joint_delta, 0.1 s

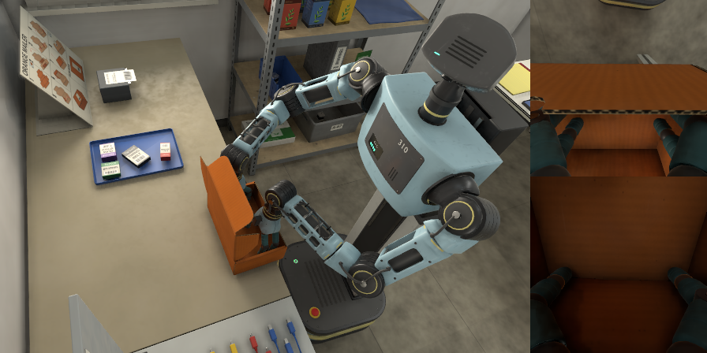R joints 36 35 -55 90 48 -89 33, 461 -194 763, 0 -3 -100, 99 15 -1, 105, tips 20 -59 129, 19 62 128, -19 53 131, -19 -54 131. L joints 29 4 -60 90 18 -97 -24, 408 -23 777, 17 2 -99, -11 99 1, 87, tips 18 52 131, 19 -51 131, -19 -51 131, -19 52 131. Torso joints 706. Base. Camera 677 474 1794, -28 -56 -78, -95 29 13

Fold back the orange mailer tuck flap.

R495494486483480512500484t499505502i500493503r500501500 L496498496477496525497501t500500500i500500500m500500500r500500500 T499 B500500500
